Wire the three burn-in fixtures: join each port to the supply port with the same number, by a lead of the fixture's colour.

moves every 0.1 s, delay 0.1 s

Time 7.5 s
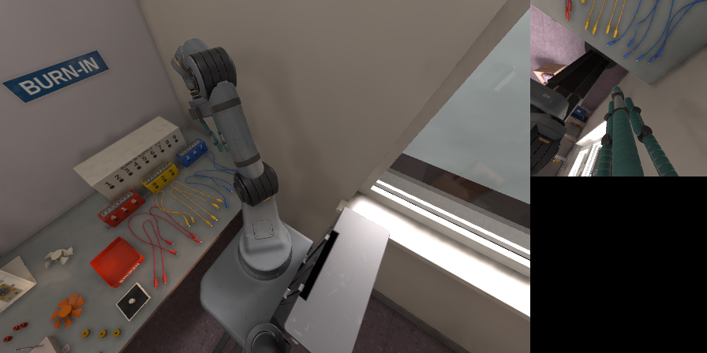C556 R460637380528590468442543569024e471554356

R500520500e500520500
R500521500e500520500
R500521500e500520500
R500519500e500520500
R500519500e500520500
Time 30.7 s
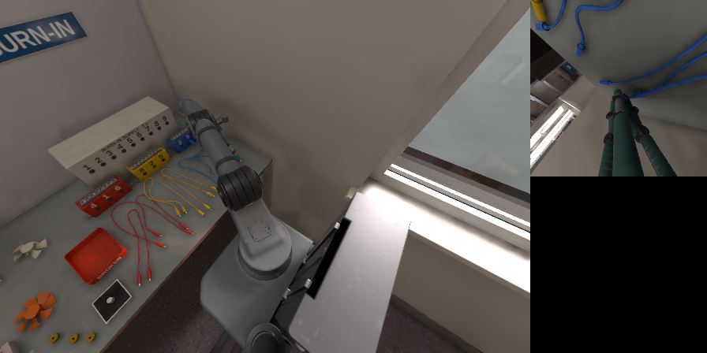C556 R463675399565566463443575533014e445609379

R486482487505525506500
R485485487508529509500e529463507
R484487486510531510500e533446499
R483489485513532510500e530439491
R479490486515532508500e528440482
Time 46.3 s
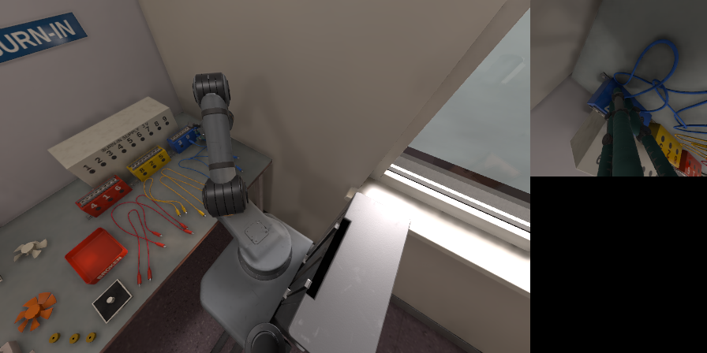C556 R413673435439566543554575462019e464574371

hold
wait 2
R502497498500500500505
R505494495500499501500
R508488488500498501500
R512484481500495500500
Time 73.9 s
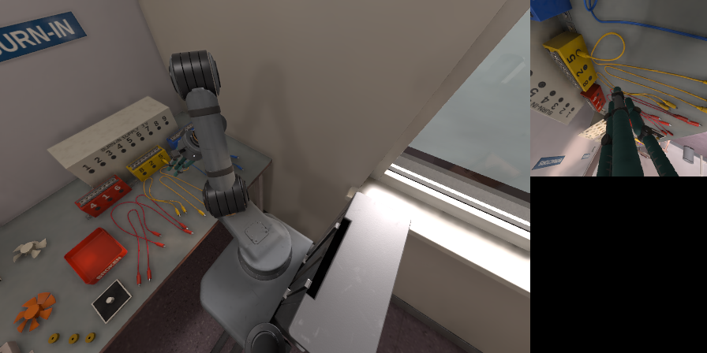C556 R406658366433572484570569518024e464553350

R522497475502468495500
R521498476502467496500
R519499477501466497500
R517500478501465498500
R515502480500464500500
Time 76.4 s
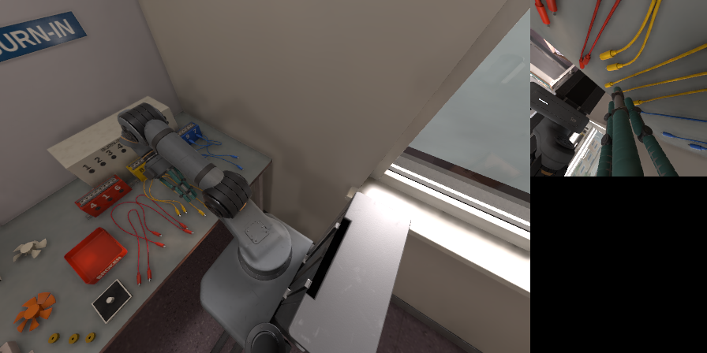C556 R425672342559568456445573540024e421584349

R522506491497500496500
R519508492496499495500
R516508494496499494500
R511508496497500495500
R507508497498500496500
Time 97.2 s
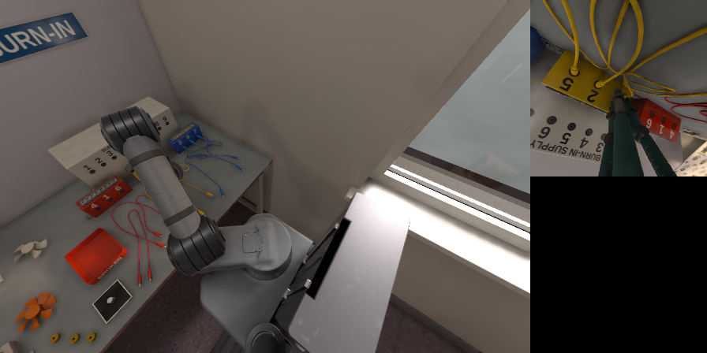C556 R368673370431559542536578449013e428572327

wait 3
R500499500500500500510
R500499500500500500506
hold
R501501500
hold
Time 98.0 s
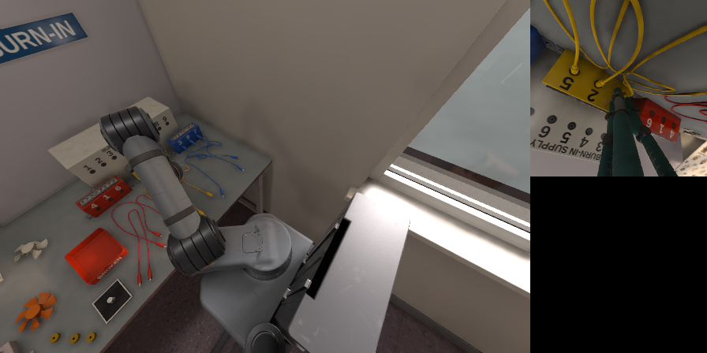C556 R368672371431559542536578449019e428572327

hold
R501498498500500500505
R504495496
R509489490500498500500
R512484483500494500500
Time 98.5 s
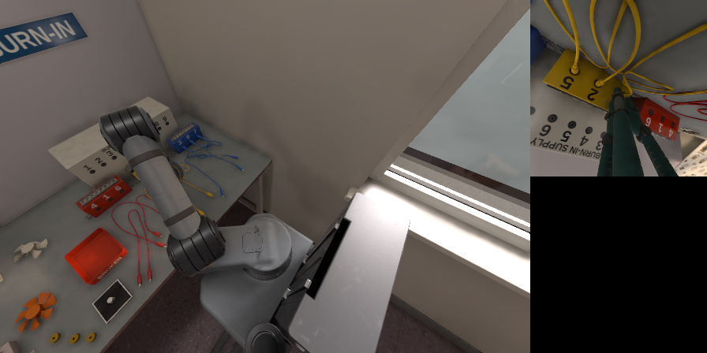C556 R369672370431559542536578449023e429571327

R513483478500484499500
R513485477500474498500
R512489476500468497500
R511491473501466497500
R510492471501466497500
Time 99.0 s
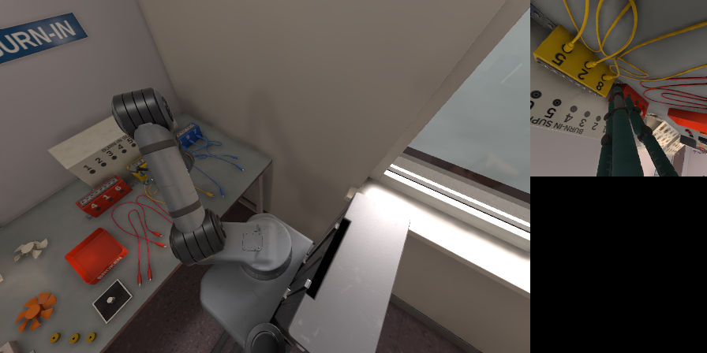C556 R375663358422561516553577465024e440562331

R510492471501465497500
R510493471502466498500
R510494470502466498500
R509495469502466498500
R508497469502466498500
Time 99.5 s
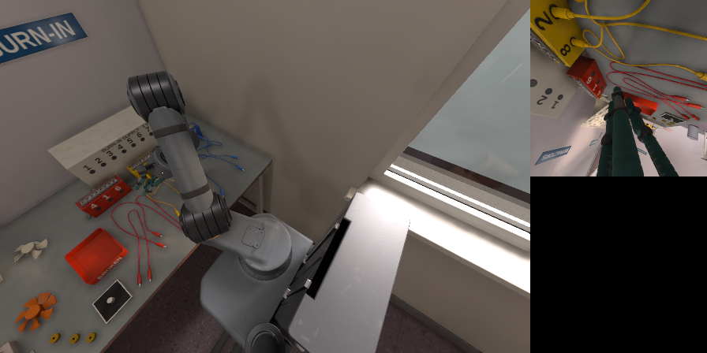C556 R381659342430565471566574508024e445558339

R508498470502466499500
R507498470502466500500
R507498471502466500500
R506499471502466501500
R505501472502466502500
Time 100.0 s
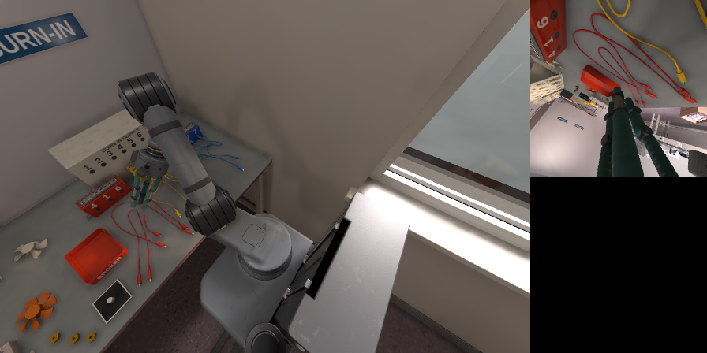C556 R385657325462569438548572550024e437561341

R504502474501466502500
R503502475501465501500
R503503477500465502500
R502504478499464502500
R502505480499464502500
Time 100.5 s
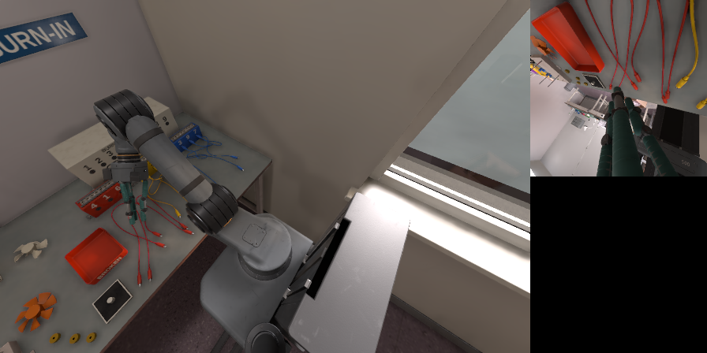C556 R388658311506570429504571570024e421570336

R501507482499464502500
R500508484498463502500
R499509487498463501500
R499510489498463501500
R499511491498464501500
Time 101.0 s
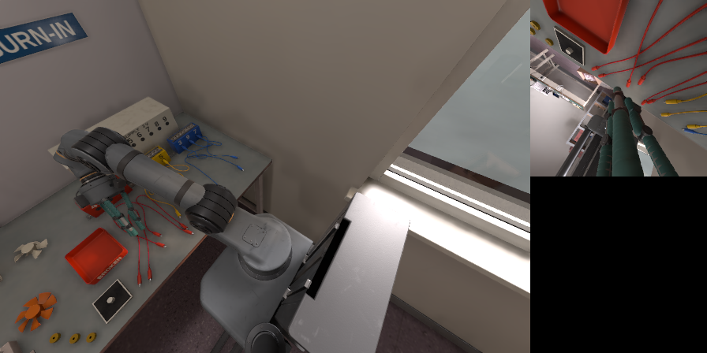C556 R388662302550569448456572553024e403587323

R499512492498466500500
R499516495499476500500
R499520497499486500500
R500515501499493500500
R499509501
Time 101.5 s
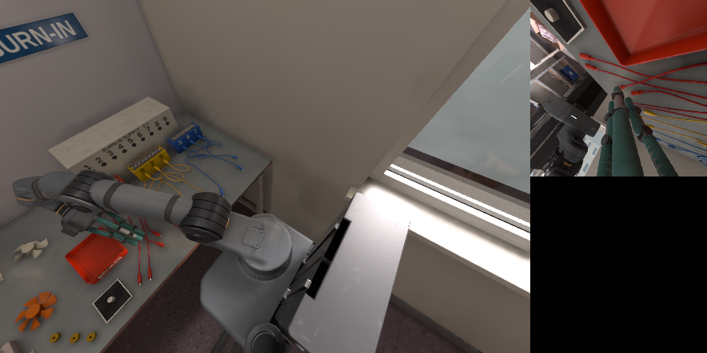C556 R388670298569568477435573522024e393604307

hold
R500501500
hold
hold
R506501499
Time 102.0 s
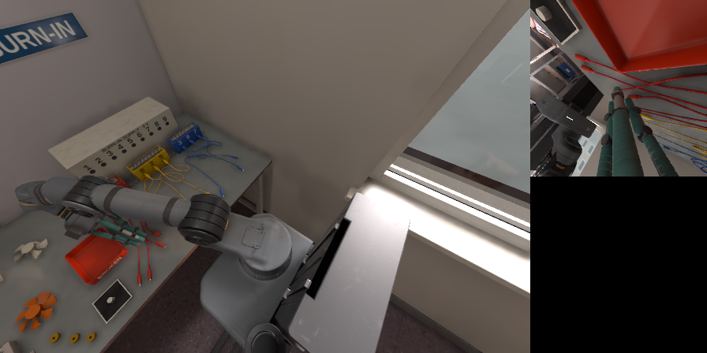C556 R388672298570568478435573520024e393606306

R513502499500500499500
R519504499499500497500
R520506497498500495500
R517508497498500494500
R514509498498500493500
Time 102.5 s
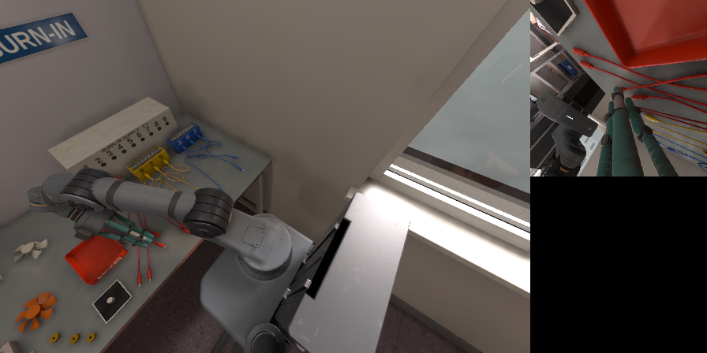C556 R395674297573565478438576519024e395602308

R511508499498500494500
R507507499499500496500
R504506500
R501504500500500500496
R500503500
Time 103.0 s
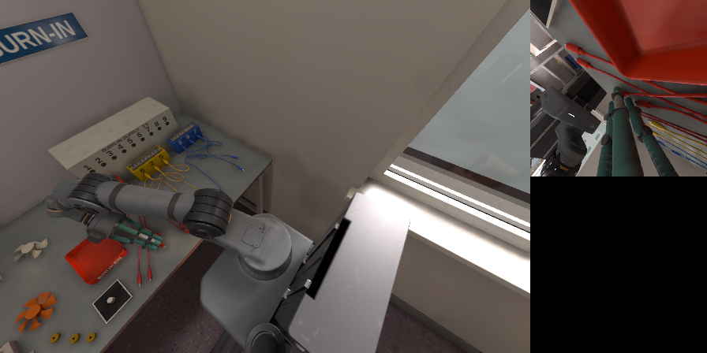C556 R400678297578558476445582517024e394607308

R500503500500500500476
R500502500
R500502500
hold
hold
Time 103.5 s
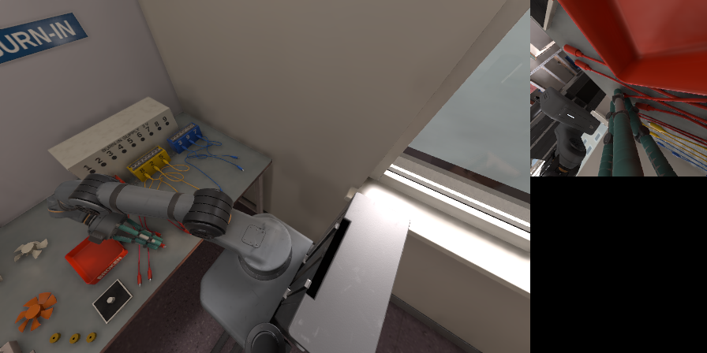C556 R400679297578558476445582517015e394608308

R500501501
hold
hold
R500498501
R499494501
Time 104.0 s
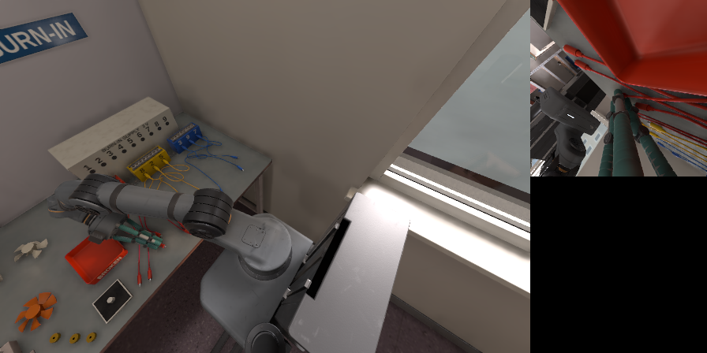C556 R400680297578558476445582517014e394608308

R496484503501504500500
R493477505501509500500
R490478509502519500500
R488482510503529499500
R486485512503535498500
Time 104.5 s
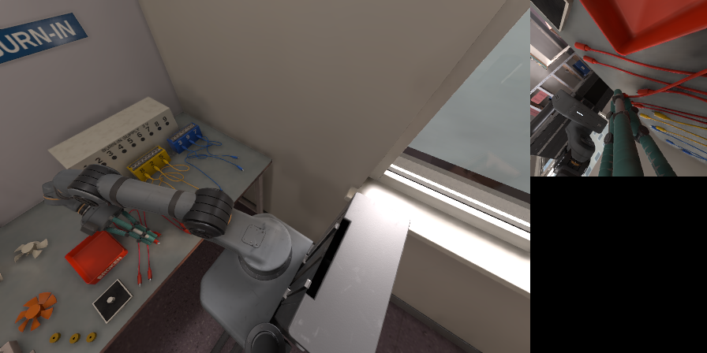C556 R397671299573559466448581527013e396603314

R485487512504536498500
R484489512504536498500
R482490513504536498500
R482492514504536498500
R481493515503536497500
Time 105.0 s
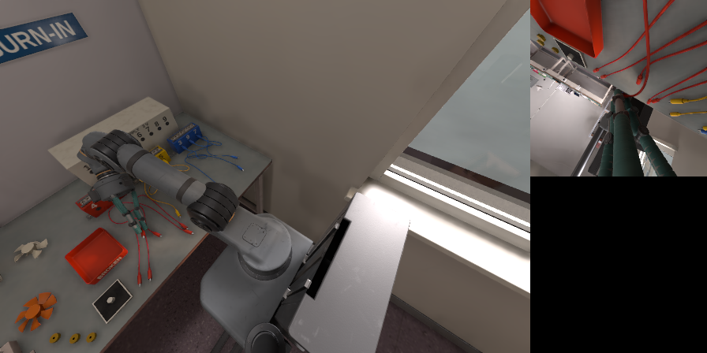C556 R389664306540560431481579558013e406592334

R481494514502536496500
R481496513502536496500e526473515
R482497513501536496500e525474510
R482498515500536496500e523476505
R482500513499536496500
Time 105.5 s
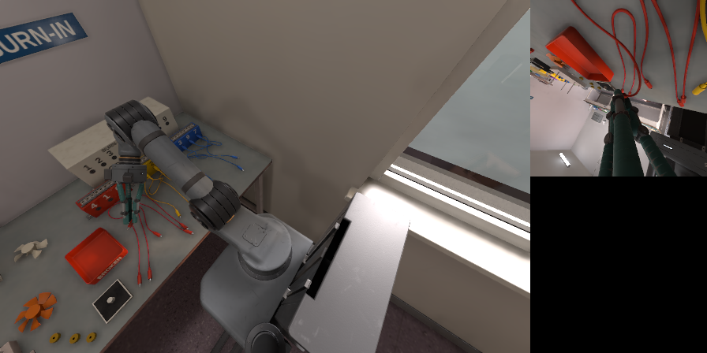C556 R378661313492562422529577557013e419577343

R483501512498536497500
R483502512497537498500
R484502511496537498500
R485504510495537498500
R485505510495537499500
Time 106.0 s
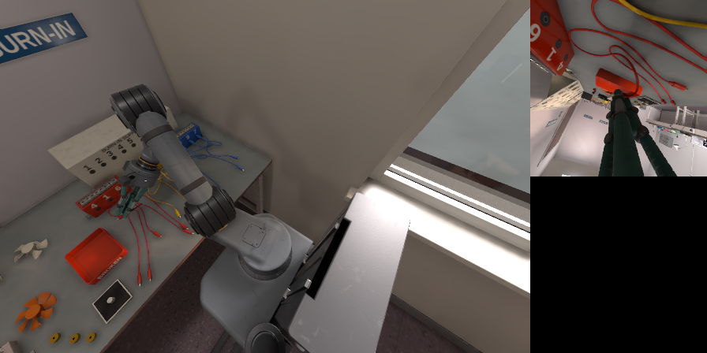C556 R369662320445559441562576519013e429567341

R486506510495537501500
R486506510496538501500
R486507509496538501500
R486508509496538502500e486510453
R485509510497537503500e484513443
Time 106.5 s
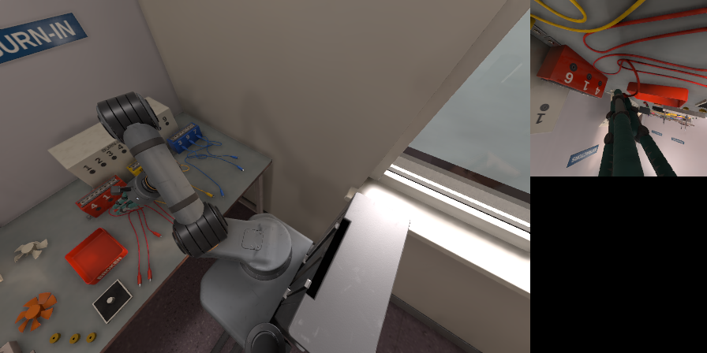C556 R362666326418555486556575466013e428566329

R484509510498534502500e478513445
R482509513499525501500e476513462
R479509514500514501500e480513480
R483506511e489509493
R490502505
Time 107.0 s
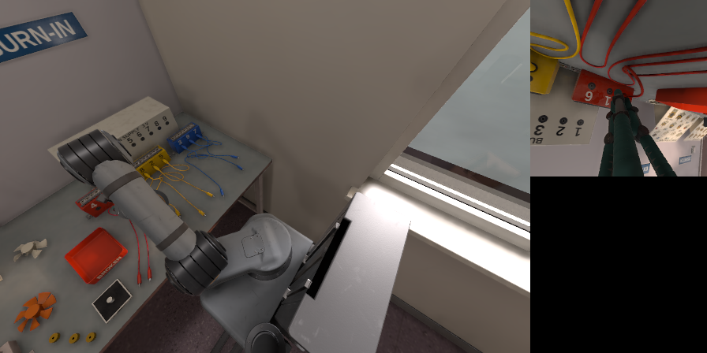C556 R353671332420553527529575440013e418573308

hold
hold
R499500500
hold
hold
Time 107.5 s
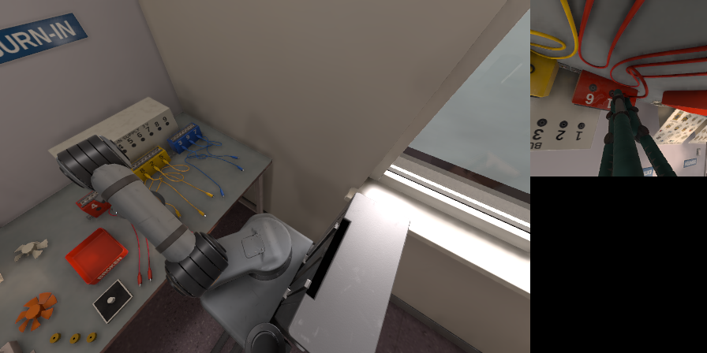C556 R351673333420553528528575440013e417575308

hold
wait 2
R498501501
R497501503499500500500
R495501504499500499500
R494501505499500499500
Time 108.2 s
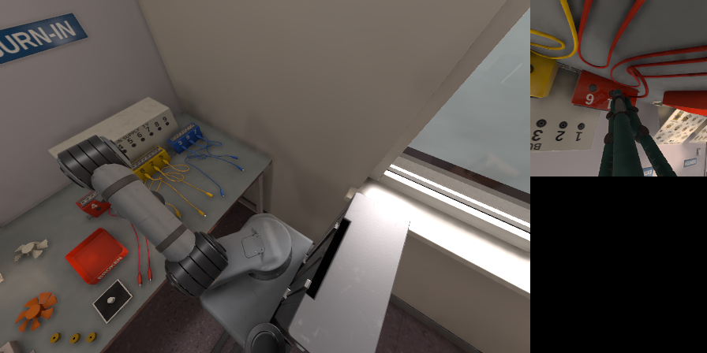C556 R350673334419553527528575440013e417575308

R494501505
R493500504
R494500504
R495500504
R494500504
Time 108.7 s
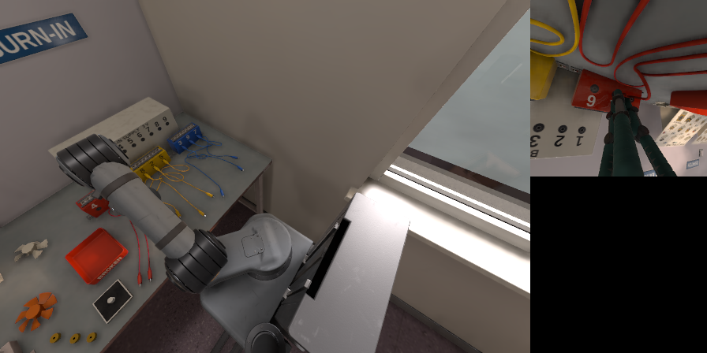C556 R347673336420554527529574439013e416576309

R493499505500500500500
R492499506
R490500507
R490500507
R491500506
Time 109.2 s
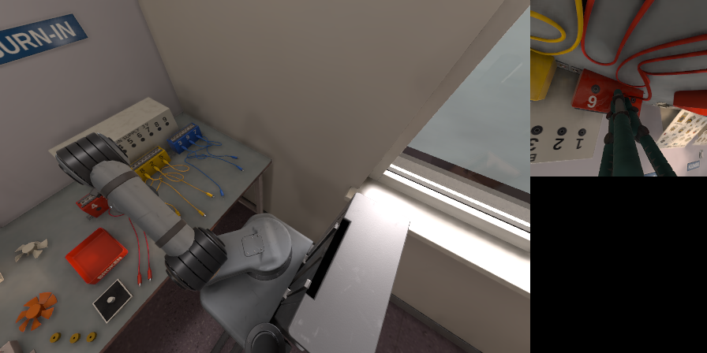C556 R345673338421555526531573439013e414575310

R494500504
R496500502
R498500501
R499500500
hold
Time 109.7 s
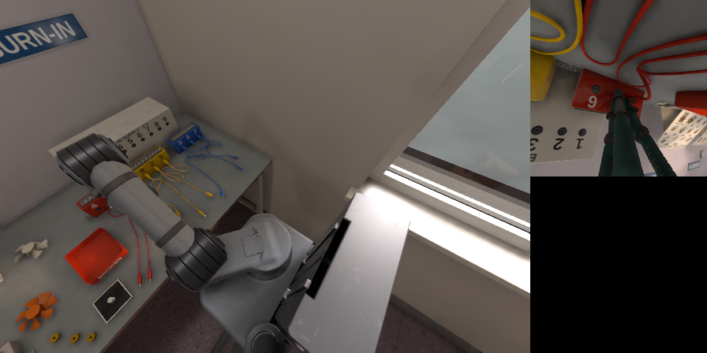C556 R345673337420554526530573439013e415576310

hold
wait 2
R496499503
R493499505
R490499507
R489500508
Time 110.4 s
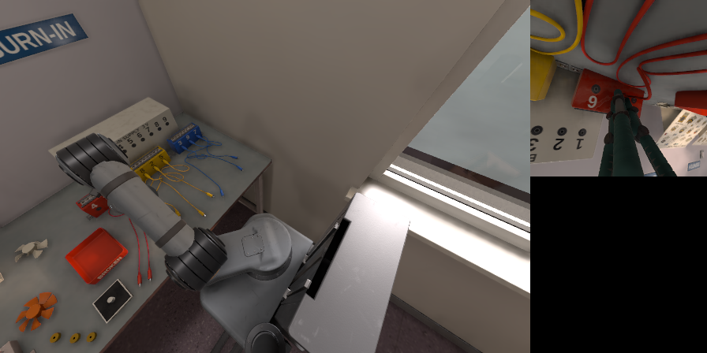C556 R344673338421555526531573439013e414576310

R489500507
hold
R494499504
R498499502
R498499501
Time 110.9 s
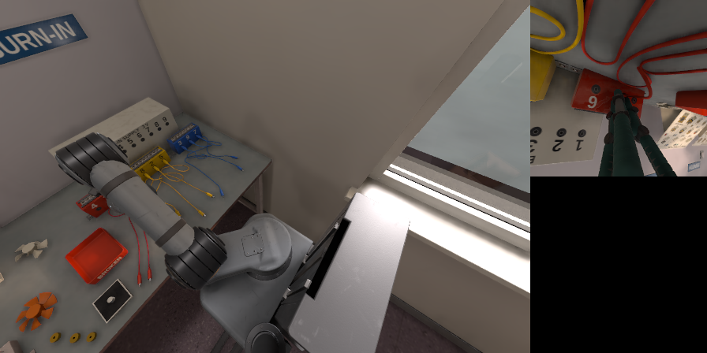C556 R344673338421555526531573439013e414575310

hold
hold
R499499501
R500499501
R500499500
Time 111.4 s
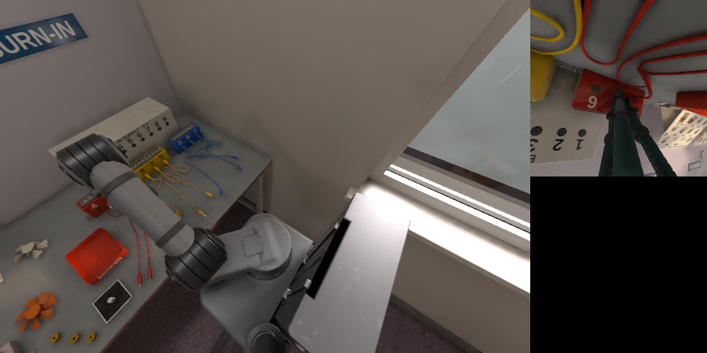C556 R345673338420555526530573439013e415576310

R501499500
hold
hold
R501499500500500500510
R501499499500500500506
hold
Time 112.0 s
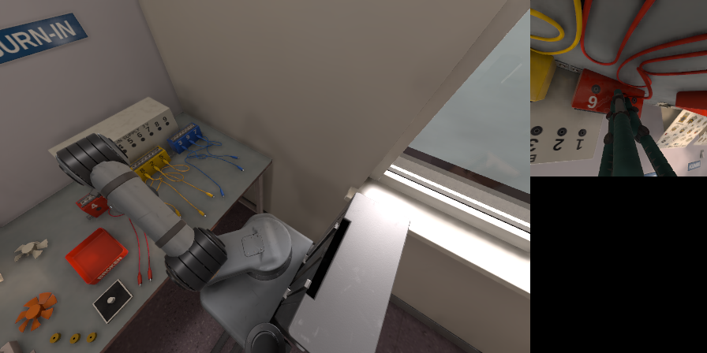C556 R345673338420554526530573439016e415576310

hold
hold
hold
R501499499500500500505
R504495498
R512489494500498500500
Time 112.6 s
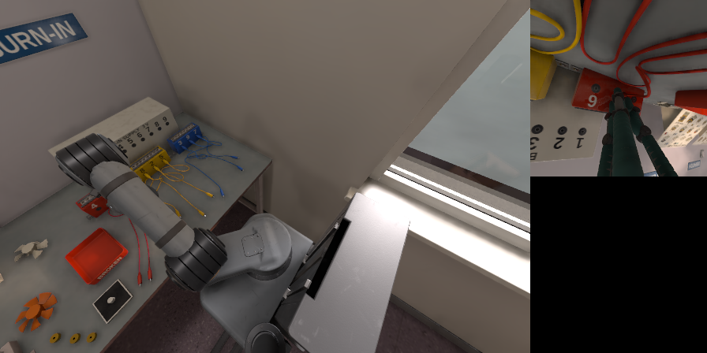C556 R345673337420554526530573439023e415575309

R519485490500495500500
R522484489501485498500
R524486489502475497500
R525488490502470497500
R526490489503467497500
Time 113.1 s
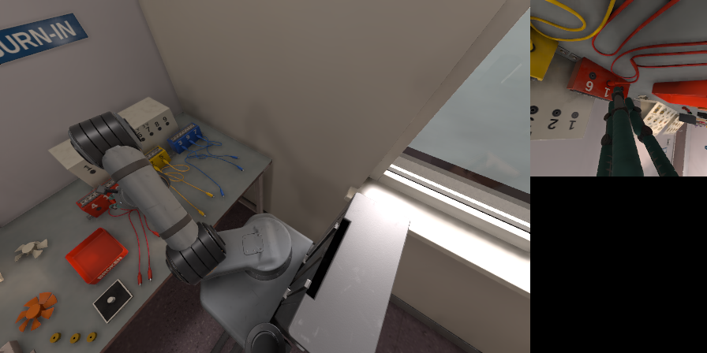C556 R356665332418556506547574451024e425567315

R527491488503466497500
R528492489503466497500
R529494489504466498500
R529495489504466498500
R529495488504466499500
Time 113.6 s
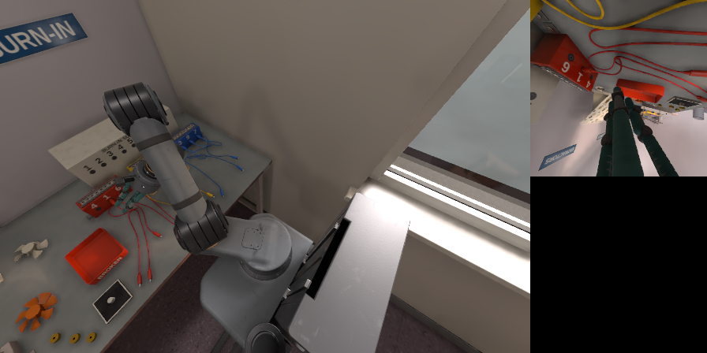C556 R371660325431562462568573494024e435561331

R529496489504466499500
R528497489504466500500
R527498489504466501500
R527499489504466501500
R526500490504466502500
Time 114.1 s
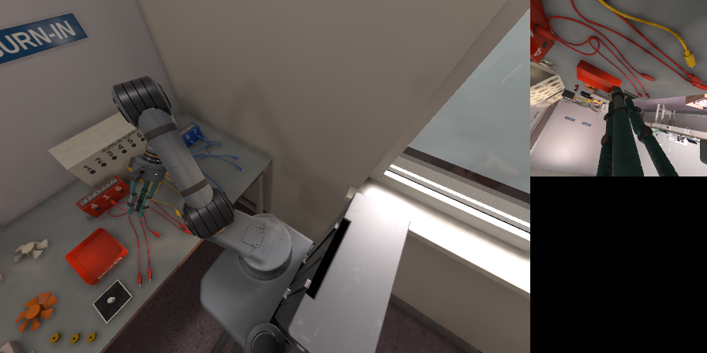C556 R386658319465566434556571542024e435562339

R524500491503466503500
R523501491502466503500
R522503492501465504500
R520504492500465504500
R518504493499464504500
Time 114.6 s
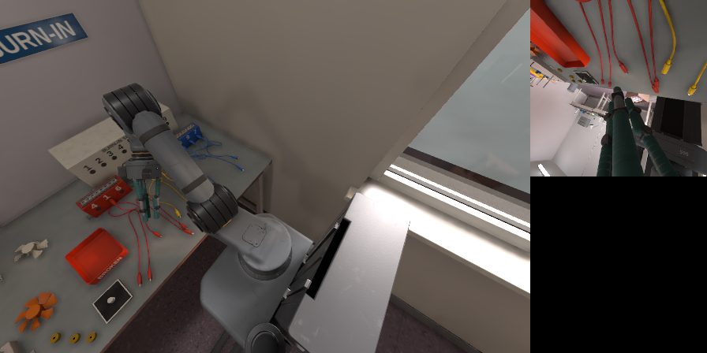C556 R399658315507569428513571569024e427566340

R516505493499464504500
R514507494498464503500
R512508496497464503500
R509509497497464503500
R508509497497464503500
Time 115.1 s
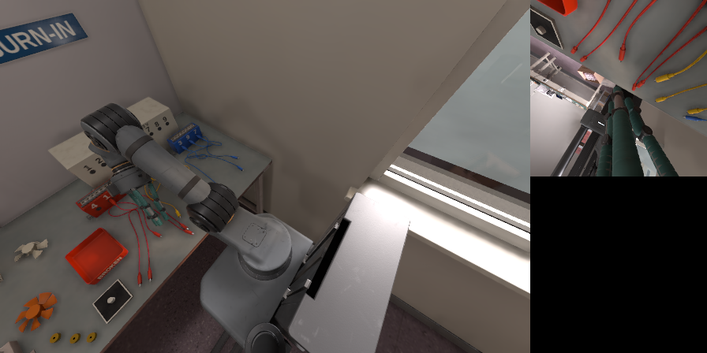C556 R407662312548569445462572557024e415574332

R506511497496464502500
R504512498497467502500
R502517500498476501500
R502519500499487501500
R501515501499495501500
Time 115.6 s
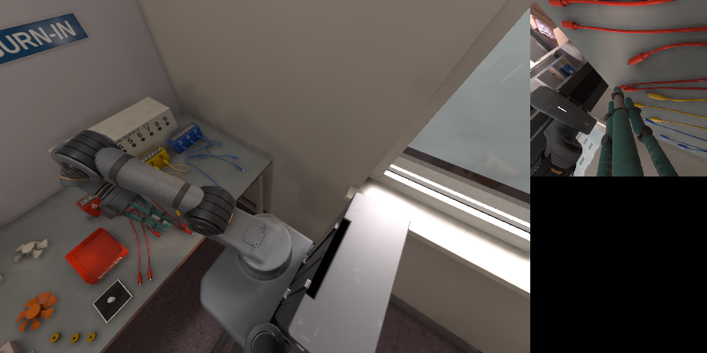C556 R410669311569568475436573524024e404581318

R500508500
R500503500500500500500
hold
hold
R509500498
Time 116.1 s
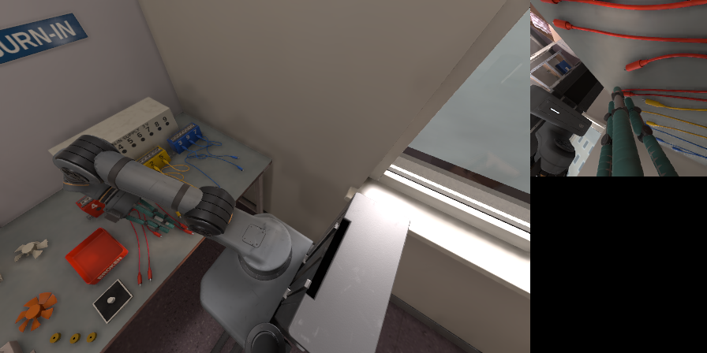C556 R410673311569568477435573521024e402584317

R519501496500500499500
R527501494500500498500
R529503494499500496500
R527505494498500494500
R522506495497500493500
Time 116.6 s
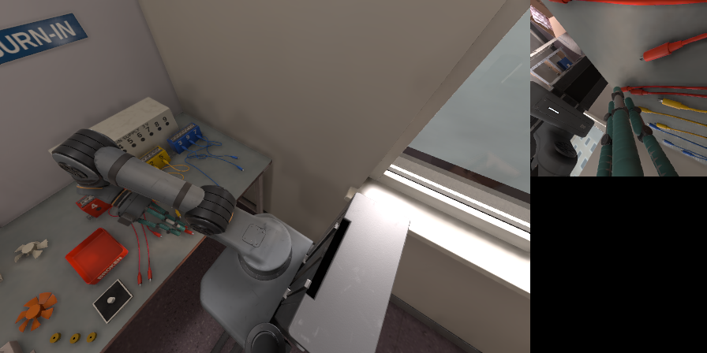C556 R422674309572565476438576521024e405580317

R515507497498500494500
R509508498499500495500
R504507499
R500506500
R499505500
